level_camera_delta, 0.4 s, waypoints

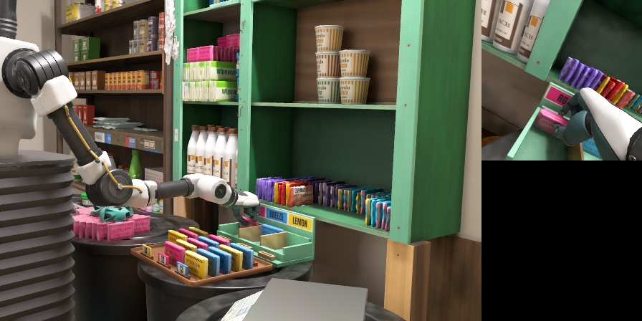R 32 377 1697, 21 88 43, 74 -43 52, 6, tips 15 31 124, 16 60 125, 7 45 63, -10 42 56, -22 41 51. Base. Camera 1087, 0 11 99, 100 -2 0

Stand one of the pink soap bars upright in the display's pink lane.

R500504500500500500506t500496500i500503500m500500500r500499501l501499501 B500500500
